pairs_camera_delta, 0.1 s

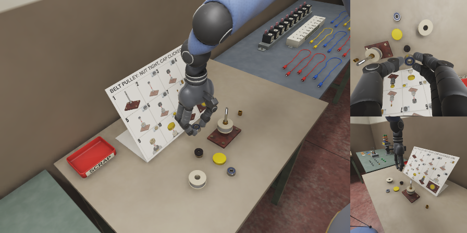R 71 27 824, 7 73 68, -86 39 -33, 20, tips 0 -22 176, 15 21 178, -15 21 179. Base. Camera 743, -7 -74 -67

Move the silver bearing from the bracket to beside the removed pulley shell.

position x=-32 y=+47 z=+3 rotation rx=-0.3 ry=-0.4 rz=+0.4 grip=-15 thumb thumb_x=+0 thumb_y=+8 thumb_z=-3 index index_x=+0 index_y=-6 index_z=-2 middle middle_x=+0 middle_y=-8 middle_z=-3 | base forward=+0 left=+0 turn_left=+0.0
